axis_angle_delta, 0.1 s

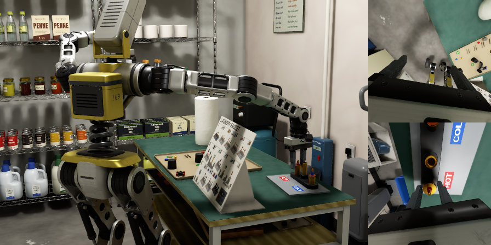R 374 -651 62, 0 -1 -100, -79 61 0, 38. L 511 264 410, 0 0 -100, 2 -100 0, 110. Base. Camera -1357 -988 581, 88 43 -19, 44 -90 -2

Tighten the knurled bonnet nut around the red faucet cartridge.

right position: 0.0 0.0 0.0; rotation: 0.00 0.00 1.00 27.5
left position: 0.0 0.0 0.0
base: 0.0 0.0 0.0
